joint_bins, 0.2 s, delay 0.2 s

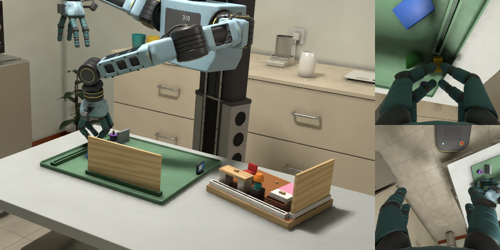R joints 119 51 -99 108 -69 98 147, 432 -197 294, 0 0 -100, 0 100 0, 112, tips 19 -66 131, 19 66 131, -19 66 131, -19 -66 131. L joints 89 22 -111 79 -75 68 3, 486 64 36, -15 -12 -98, 65 -76 0, 6, tips 19 13 129, 19 -9 127, -19 -9 128, -19 9 128. Torso joints 706. Base. Camera 1240 1401 577, -61 -73 -31, -78 63 6

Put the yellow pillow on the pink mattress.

128 128 128 128 128 128 128 255 128 128 128 128 128 128 128 128 128 128 128 128 126 127 128 127 127 127 128 51 128 128 128 128 128 128 128 128 128 128 128 128 128 128 128 128
